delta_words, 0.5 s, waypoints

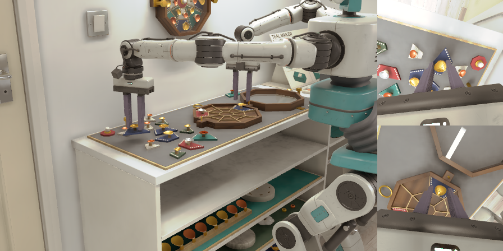R 215 478 1758, 0 100 1, 92 0 -39, 40. L -185 483 1429, -1 100 0, -93 0 36, 33. Base. Camera 550, 0 32 95, 100 1 0

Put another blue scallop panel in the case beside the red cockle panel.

R left 5 up 6 away 131 tipaway 6 ccw 38 L right 118 up 25 away 82 cw 28 tipright 1 close 5 B500500500
